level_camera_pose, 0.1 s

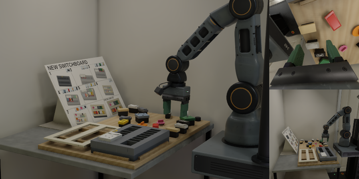R 163 398 1696, -2 100 -1, -82 -1 57, 63. Base. Camera 504, 0 18 98, 100 -1 0
R541600674498600499418499557063 B500500500

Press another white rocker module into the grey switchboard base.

R547602680500600500418500558063
